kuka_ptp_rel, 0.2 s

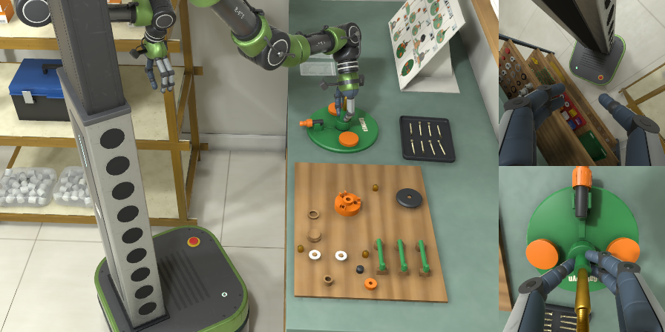R joints -17 28 47 -34 -98 -56, 575 -137 912, 0 -1 -100, 27 96 -1, 12, tips 0 -16 145, 12 13 147, -12 12 146. L joints -6 -48 128 -15 -95 -74, 117 189 961, -9 -39 -92, -24 90 -36, 49, tips 0 34 146, 12 -32 146, -12 -33 147. Torso joints 825. Base. Camera -351 -1330 2118, 33 64 -69, 89 -46 -1

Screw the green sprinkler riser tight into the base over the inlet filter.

R: PTP_REL {A1 0.99, A2 3.10, A3 -5.35, A4 4.81, A5 -3.39, A6 10.22}
R: GRIP(0.5)
L: GRIP(49.8)
